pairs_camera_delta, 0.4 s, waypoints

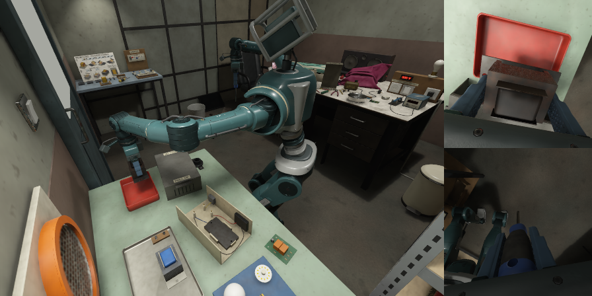R 83 -402 1244, 3 83 56, 12 -55 82, 32. L -352 79 847, 5 83 55, -51 -45 73, 76. Base. Camera 662, -3 -83 -56

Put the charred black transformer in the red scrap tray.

R: position x=+1 y=-1 z=+0 rotation rx=+0.0 ry=+0.0 rz=+0.0 grip=-32 | L: position x=-27 y=+33 z=+7 rotation rx=-0.1 ry=-1.7 rz=-0.4 grip=-10
